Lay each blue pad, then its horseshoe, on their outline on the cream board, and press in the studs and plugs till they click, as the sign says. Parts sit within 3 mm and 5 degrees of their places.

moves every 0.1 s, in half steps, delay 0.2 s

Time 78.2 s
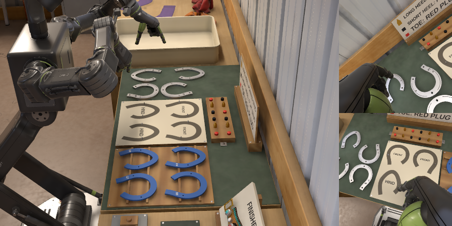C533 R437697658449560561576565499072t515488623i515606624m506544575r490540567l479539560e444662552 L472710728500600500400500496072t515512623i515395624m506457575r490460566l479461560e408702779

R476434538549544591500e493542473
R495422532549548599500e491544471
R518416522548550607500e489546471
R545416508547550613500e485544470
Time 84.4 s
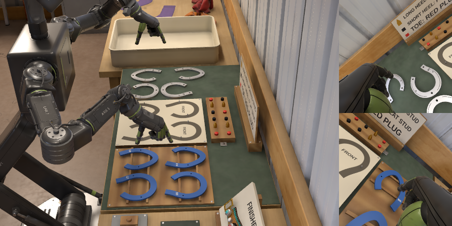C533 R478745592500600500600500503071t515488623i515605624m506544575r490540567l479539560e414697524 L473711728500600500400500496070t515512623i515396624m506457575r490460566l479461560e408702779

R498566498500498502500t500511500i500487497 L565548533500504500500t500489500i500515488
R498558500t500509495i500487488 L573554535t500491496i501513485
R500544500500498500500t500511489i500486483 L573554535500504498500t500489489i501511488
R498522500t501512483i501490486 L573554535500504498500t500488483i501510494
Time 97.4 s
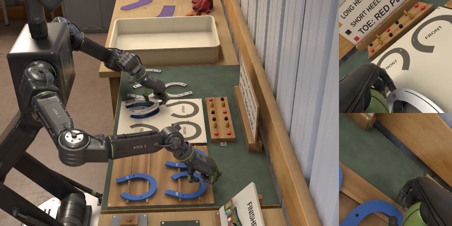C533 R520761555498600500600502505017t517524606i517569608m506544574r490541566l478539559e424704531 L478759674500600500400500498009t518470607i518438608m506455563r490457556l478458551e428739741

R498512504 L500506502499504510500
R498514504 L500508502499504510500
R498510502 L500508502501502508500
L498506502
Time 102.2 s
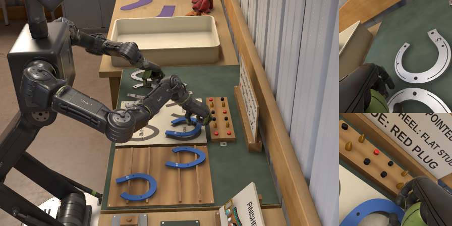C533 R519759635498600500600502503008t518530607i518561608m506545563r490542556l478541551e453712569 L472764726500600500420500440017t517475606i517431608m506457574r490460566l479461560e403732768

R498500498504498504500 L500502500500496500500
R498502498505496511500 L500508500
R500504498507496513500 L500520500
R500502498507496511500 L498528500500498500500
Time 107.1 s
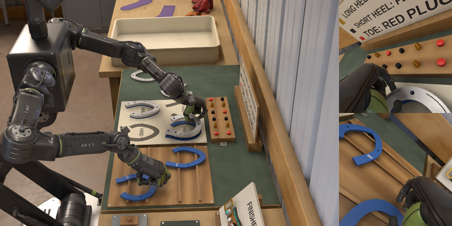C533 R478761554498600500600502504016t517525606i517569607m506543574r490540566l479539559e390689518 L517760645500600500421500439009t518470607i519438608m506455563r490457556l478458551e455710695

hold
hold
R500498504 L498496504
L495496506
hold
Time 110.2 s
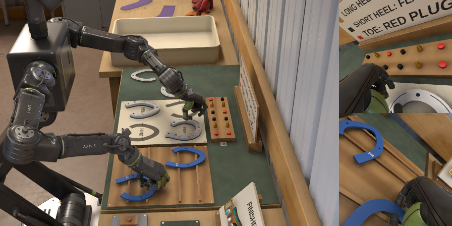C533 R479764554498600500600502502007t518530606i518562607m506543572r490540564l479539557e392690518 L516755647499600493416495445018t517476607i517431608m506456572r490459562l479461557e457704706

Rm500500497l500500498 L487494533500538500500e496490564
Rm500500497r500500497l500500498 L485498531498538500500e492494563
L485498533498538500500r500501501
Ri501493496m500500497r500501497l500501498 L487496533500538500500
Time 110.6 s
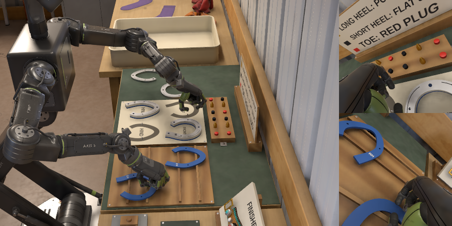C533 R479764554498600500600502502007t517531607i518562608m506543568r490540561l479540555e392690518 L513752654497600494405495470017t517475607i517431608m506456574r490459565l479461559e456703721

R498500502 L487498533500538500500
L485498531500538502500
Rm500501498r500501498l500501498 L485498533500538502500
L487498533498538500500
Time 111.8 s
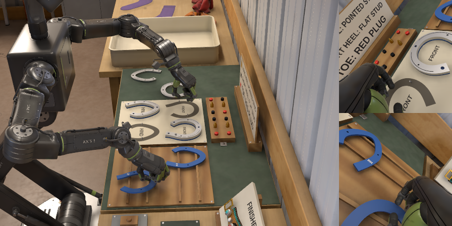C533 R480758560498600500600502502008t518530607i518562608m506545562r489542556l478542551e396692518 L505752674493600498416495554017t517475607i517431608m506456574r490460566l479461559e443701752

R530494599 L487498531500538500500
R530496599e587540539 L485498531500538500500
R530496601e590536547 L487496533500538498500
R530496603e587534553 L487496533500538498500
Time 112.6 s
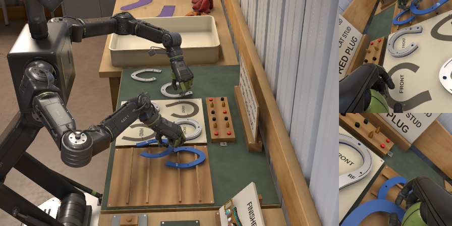C533 R494756603498600500600502502008t518530607i518562608m506545562r489542556l478542551e432709538 L500752688493600502458495591017t517475607i517431608m506456574r490460566l479461559e438702758

R528496599e564514581 L485498531498538500500
R528498601e560508586 L485498531498538500500
R530498599e552510589 L485498531498538498500
R531498597e545506591 L487498531498538498500
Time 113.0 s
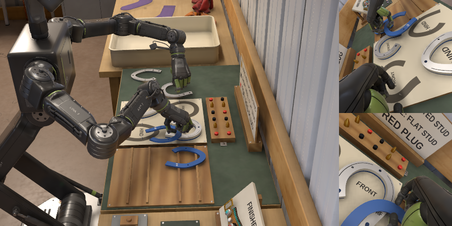C533 R501756624498600500600502502008t518530607i518562608m506545562r489542556l478542551e446712556 L497752695494600503486496599017t517475607i517431608m506456574r490460566l479461559e437703758

R529498597e539502592 L487498531498538500500
R528496599500498498500e533498596 L485498529498538500500
R530496599e526496599 L485498529498538500500
R531496597e520494602 L485498529498538500500
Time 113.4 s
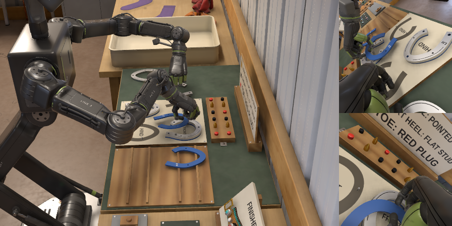C533 R508756646498600499600502502008t518530607i518562608m506545562r489542556l478542551e456713577 L494752702495600502515498599017t517475607i517431608m506456574r490460566l479461559e438704758

R527498593e512492600 L487496529500538498500
R524502583e505490591 L487496529500538498500
R518512560 L485498529500538500500
R511518533t499506496i501494497r500501500 L485498529498538500500
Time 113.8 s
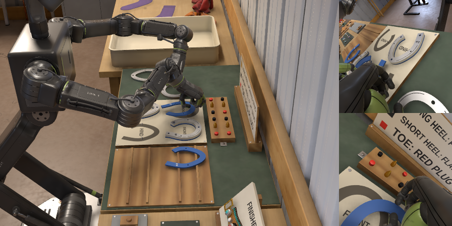C533 R515756668498600499600502503008t518530607i518562608m506545562r489542556l478542551e459711599 L492752708497600502542499591017t517475607i517431608m506456574r490460566l479461559e439703756

R505514513 L485498529498538500500
L487498527500538500500
L487498527500538500500
L485496529500538498500e506486497
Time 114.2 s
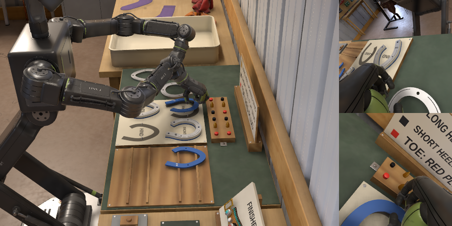C533 R517760675498600499600502503008t517530607i518562608m506545562r490543556l478542551e458712604 L489752715497600501566501575017t517475607i517431608m506456574r490460566l479461559e440703755

L485498531500538498500e504478500
L485498531500536500500e506468501
L485498529498536500500e506468501
L485496529498538500500e504470500
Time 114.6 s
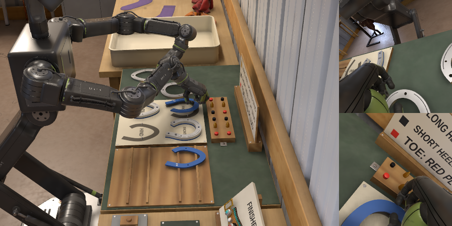C533 R517759675498600500600502503008t517531607i518562608m506545562r490543556l478542551e458712604 L486752722499600501585500553017t517475607i517431608m506456574r490460566l479461559e441698755

L485498529500538500500e502468500
L485498529500538498500e502474502
L485498527498536498500e500484504
L488500525500532500500e496486504
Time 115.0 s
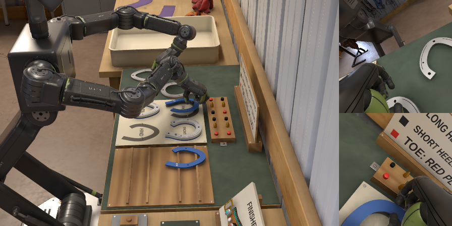C533 R517759675498600500600502503008t517531607i518562608m506545562r490543556l478542551e458712604 L484752729499600501596500526017t517475607i517431608m506456574r490460566l479461559e441691756

L490510517500524500500e500492500
L493518509500516500500e504500496
L496512504
hold
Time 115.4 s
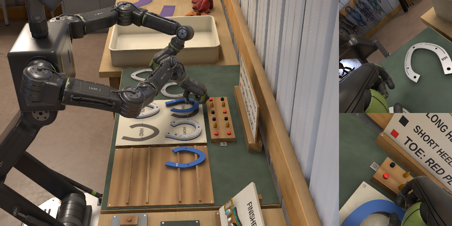C533 R517760675498600500600502503008t517531607i518562608m506545562r490543556l478542551e458712604 L482754734500600500600500505017t517475607i517431608m506456574r490460566l479461559e440690757

hold
hold
hold
hold
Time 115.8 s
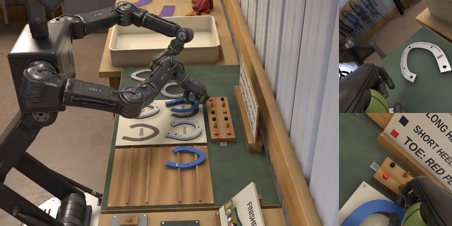C533 R517759675498600500600502503008t518531607i518562608m506545562r490543556l478542551e458712604 L482755734500600500600500504017t517475607i517431608m506456574r490460566l479461559e440690757

L496498496
R496498496 L497498494
hold
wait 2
R500498500
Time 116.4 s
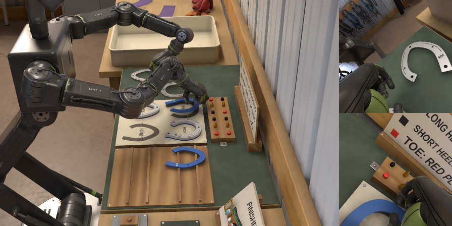C533 R517760674498600500600502503008t518531607i518562608m506545562r490543556l478542551e458712604 L482755734500600500600500504017t517475607i517431608m506456574r490460566l479461559e440690757

hold
hold
R498496498502498500500
R498500498504498500500
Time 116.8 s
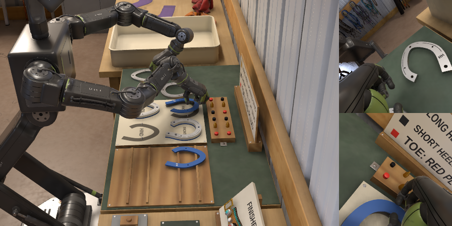C533 R517760675498600500600502503008t518531607i518562608m506545562r490543556l478542551e458712604 L482755734500600500600500504017t517475607i517431608m506456574r490460566l479461559e440690757

R498506498508500503500
R498510496510500503500
R499510494510500503500
R498510496510500505500
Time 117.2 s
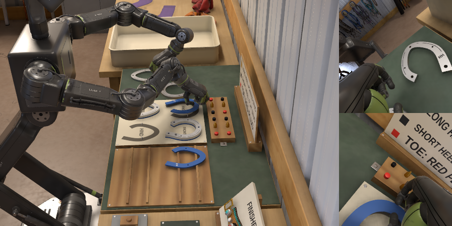C533 R518761675497600504600503504008t517531607i518562608m506545562r490543556l478542551e458714602 L482755734500600500600500504017t517475607i517431608m506456574r490460566l479461559e440690757

R498510496508502505500
R498510496508500503500
R496508498508500503500
R498506498
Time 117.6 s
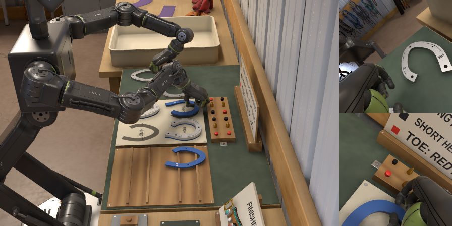C533 R517764675494599511600506503008t518531606i518562608m506545562r490543556l478542551e457716600 L482755734500600500600500504017t517475607i517431608m506456574r490460566l479461559e440690757

R500502498502500500500
R498498498
hold
Rt499504497i501495498 L499496494
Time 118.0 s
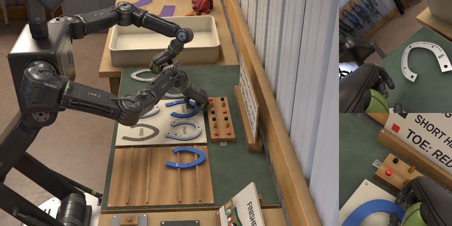C533 R517764675493599513600506503008t517531607i518562608m506545562r490543556l478542551e457717600 L482755734500600500600500504017t517475607i517431608m506456574r490460566l479461559e440690757

Rt499501499i500498499 L500494480
R498496498t500499500i500501500 L500490464
Rt500496500i500503500 L500494442
Rt500494501i499506500 L499502428
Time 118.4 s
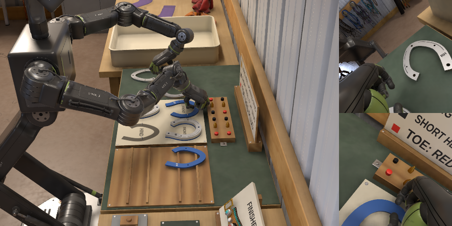C533 R517764675493599513600507503008t517530607i518562607m506545562r490543556l478542551e457717600 L482754730500600500600500504017t517475607i517431608m506456574r490460566l479461559e442690755

R498494498t500495500i499506500m500499505r500498503l500498504 L498518436
R498490498m500498507r501497504l500499503 L499534454e519514472
R498474496m500499508r500499505l501498505 L498542476
R497458486m500500506r500499503 L499536492
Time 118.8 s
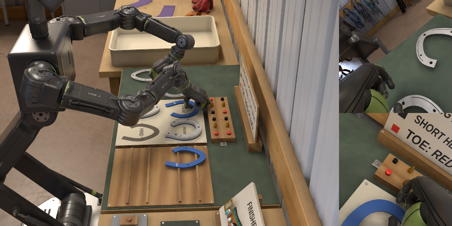C533 R517764674493599513600506503016t517525607i517568607m506544567r490541559l478540553e457716600 L482759717500600500600500504017t517475607i517431608m506456574r490460566l479461559e446692749

R499460454498500500500m500500505l500500502e506480458 L498520500
R502472420496500500500r500500502l500500502e501486432
R504484398496500498500r500500502e494494417
R502494394496500498500r500500502
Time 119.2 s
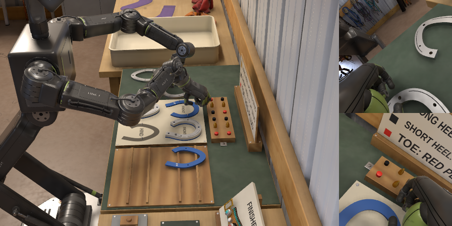C533 R518756665494599511600506503017t517524607i517569607m506543574r490540562l478540556e458713591 L482764716500600500600500504017t517475607i517431608m506456574r490460566l479461559e446694748

R502496394496500500500r500500502l501500502
R502496394494500499500r500500502
R503498392494500497500r500500502
R501500390494500497500e471490423
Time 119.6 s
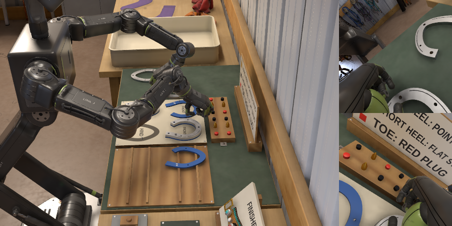C533 R519755642495600508600504503017t517524607i517569607m506543574r490540565l479539559e454713572 L482764716500600500600500504017t517475607i517431608m506456574r490460566l479461559e446694748

R503498390
R504496394496500500500
R503500392494500499500
R502498394494500497500
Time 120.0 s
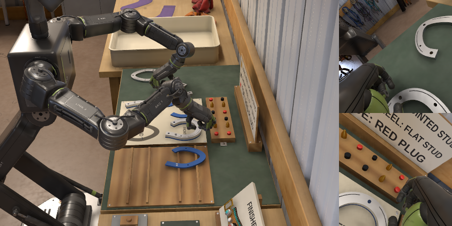C533 R520756618497600505600503503017t517524607i517569607m506543574r490540566l479539559e447711556 L482764716500600500600500504017t517475607i517431608m506456574r490460566l479461559e446694748

R502502398494500497500
R501508410e470488459
R500522442498500500500
R501532472
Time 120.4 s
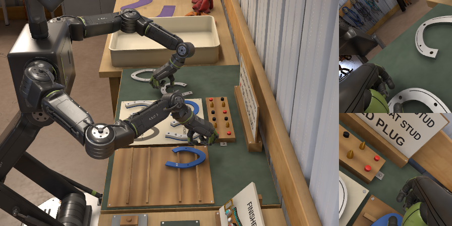C533 R521757596498600501600502503017t517524607i517569607m506543574r490540566l479539559e438709544 L482764716500600500600500504017t517475607i517431608m506456574r490460566l479461559e446694748

R499524494498500500500
R498508500
hold
L496498500
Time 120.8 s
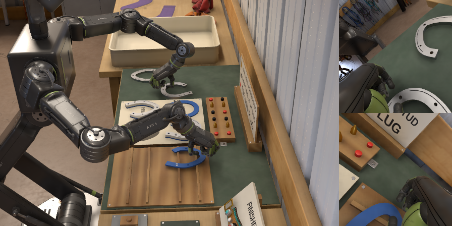C533 R521762592498600500600502503017t517524607i517569607m506543574r490540566l479539559e437711543 L482764716500600500600500504017t517475607i517431608m506456574r490460566l479461559e446694748

hold
hold
R500496502 L498498502
L498498504
hold
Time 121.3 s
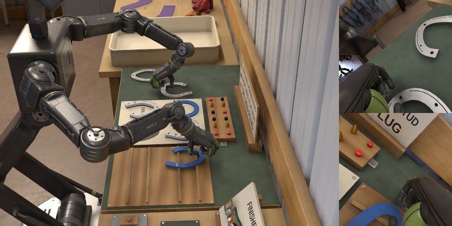C533 R521762592498600500600502503017t517524607i517569607m506543574r490540566l479539559e437711543 L482764716500600500600500504017t517475607i517431608m506456574r490460566l479461559e446694748

hold
hold
L500504502
L502512504500502500500
R498498502 L502524504
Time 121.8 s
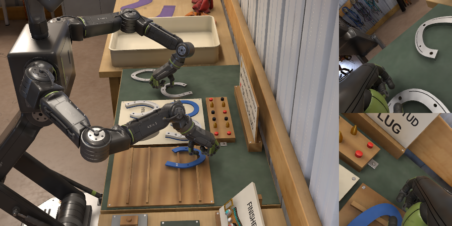C533 R521762593498600500600502503017t517524607i517569607m506543574r490540566l479539559e437711543 L482764716500600500600500504017t517475607i517431608m506456574r490460566l479461559e446695748

L500528502
L498518500
hold
hold
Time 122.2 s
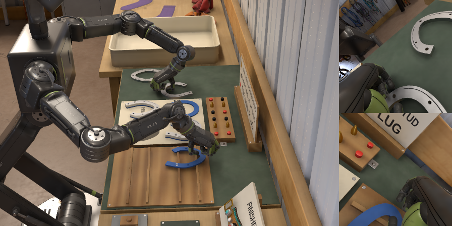C533 R521762593498600500600502503017t517524607i517569607m506543574r490540566l479539559e437711543 L483769717500600500600500503017t517475606i517431607m506456574r490460566l479461559e447697747

hold
Lt500495500i500504501
L496504498
Li500504501
Li500504500
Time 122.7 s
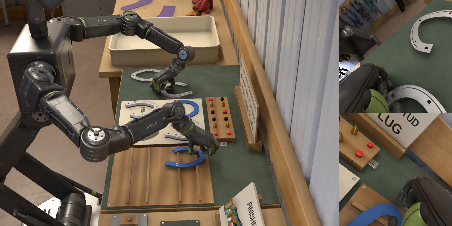C533 R521762593498600500600502503017t517524607i517569607m506543574r490540566l479539559e437711543 L483769717500600500600500503014t517473606i517433607m506456574r490460566l479461559e447697747

Lt500503500i501504500
Li501504501
Lt500501500i500501500
Lt500494498i500504498m500500498r500500498l500499499
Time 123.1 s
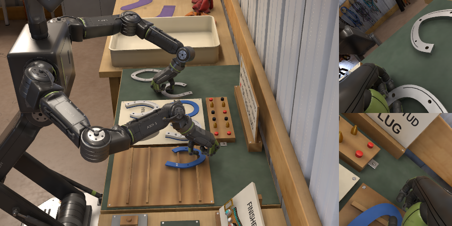C533 R521762593498600500600502503017t517524607i517569607m506543574r490540566l479539559e437711543 L482769717500600500600500503011t517472606i518437607m506456574r490460566l479461559e447697747

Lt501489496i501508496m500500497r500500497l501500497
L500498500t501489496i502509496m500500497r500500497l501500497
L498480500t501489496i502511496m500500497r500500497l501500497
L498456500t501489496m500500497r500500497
